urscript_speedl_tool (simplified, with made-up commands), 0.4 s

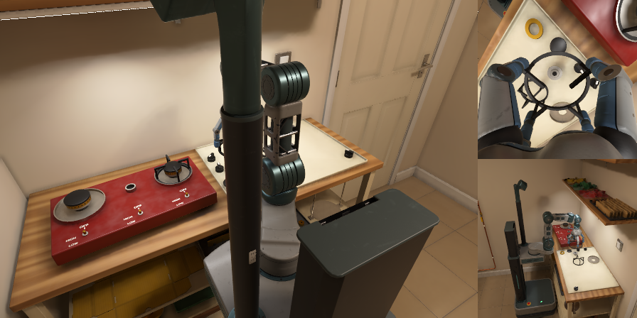R -24 542 924, 1 100 0, -42 0 91, 139, tips 0 -79 158, 79 0 159, 0 79 159, -79 0 159. Base. Camera 711, -2 57 82, 100 3 0

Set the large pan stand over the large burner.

speedl(in_tool([0.267, -0.003, -0.031, 0.01, 0.00, -0.04]), a=5)
rq_move(57)
set_thumb([0.000, 0.000, 0.000])
set_index([0.000, 0.000, 0.000])
set_middle([0.000, 0.000, 0.000])
set_ring([0.000, 0.000, 0.000])
set_base([0.000, 0.000, 0.000])
